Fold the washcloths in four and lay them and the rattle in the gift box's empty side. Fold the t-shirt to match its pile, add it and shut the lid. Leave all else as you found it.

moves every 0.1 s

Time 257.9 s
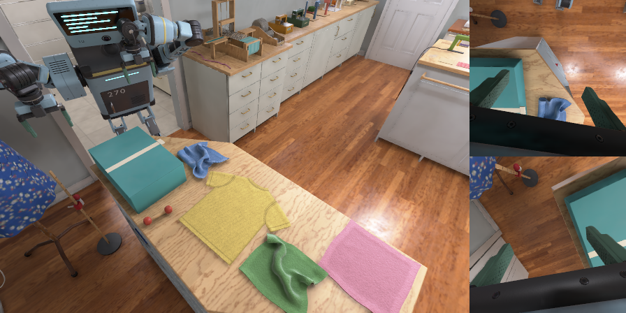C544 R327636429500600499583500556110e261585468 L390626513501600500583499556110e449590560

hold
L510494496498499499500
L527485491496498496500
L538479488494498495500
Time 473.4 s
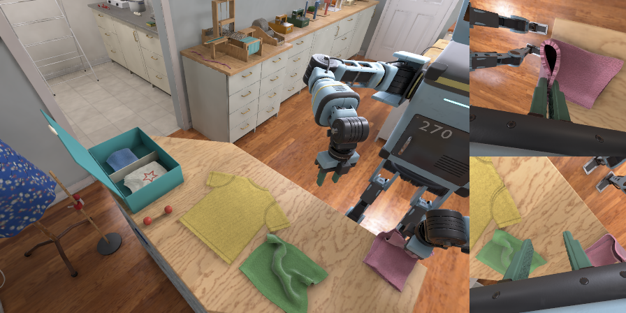C544 R576647374500600500597500524046e576588451 L639677335522595523434532432005e702620306

L490506489501500499500
L490507489
L491509490
L492510490499500501500
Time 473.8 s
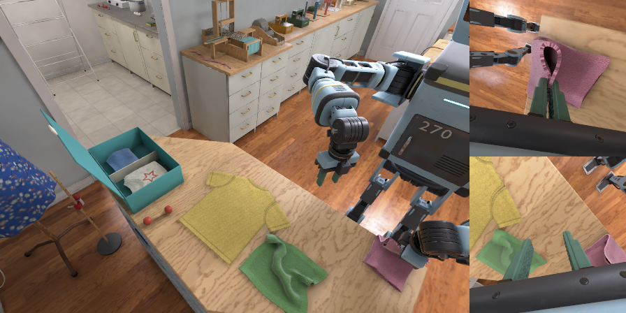C544 R576647374500600500597500524046e576588451 L634680331523594524435534432005e698621309

L492510491498500501500
L493508492
L495506495499500501500
L497503497
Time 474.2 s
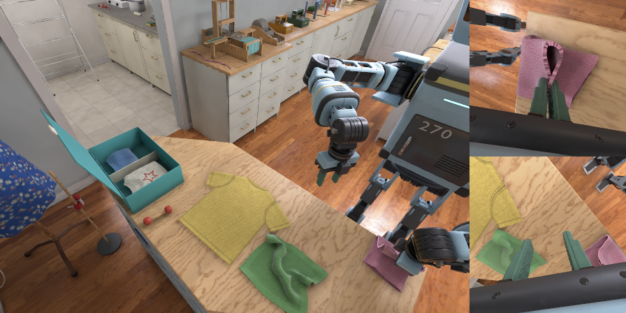C544 R576647374500600500597500524046e576588451 L631684328522595522434531432005e696622311

hold
hold
hold
hold
L498501498
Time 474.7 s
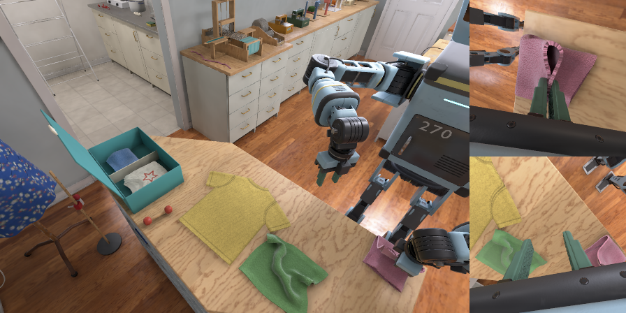C544 R576647374500600500597500524046e576588451 L631684327521595522434531431005e696622311

L496503496499500501500
L493504494498500502500
L492506493498500502500
L491507493498500502500
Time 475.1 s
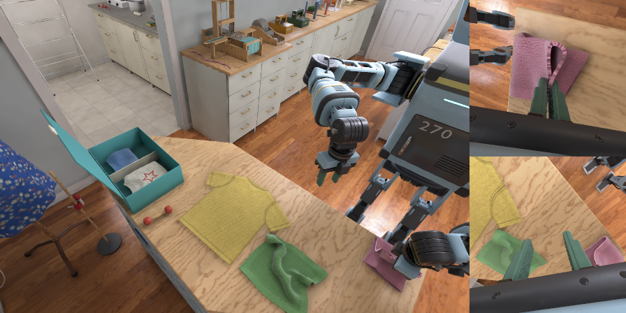C544 R576647374500600500597500524046e576588451 L628686325519596520433528431005e694622313

L492508493498500502500
L495510494498500502500
L497511497498500501500
L498510499
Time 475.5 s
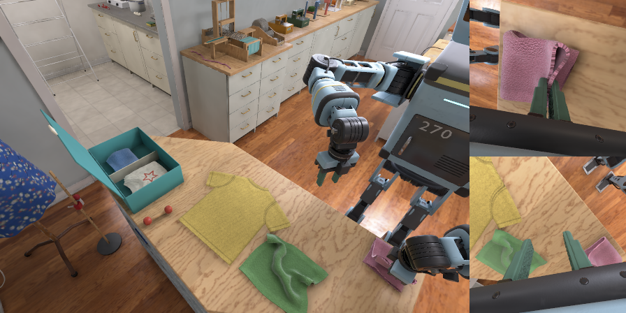C544 R576647374500600500597500524046e576588451 L625690322517597518433524430005e692624315

L499508499
hold
hold
hold
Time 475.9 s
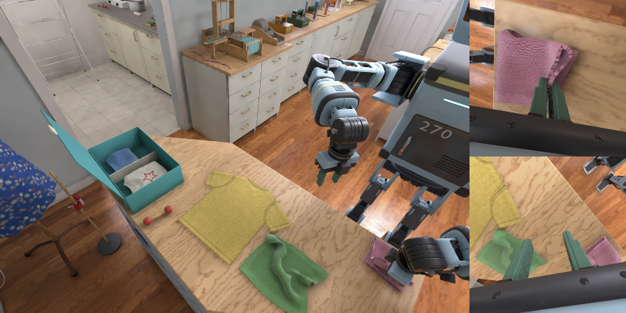C544 R576647374500600500597500524046e576588451 L625692322517597517433524430005e692625316

L500500500500500500527
hold
hold
hold
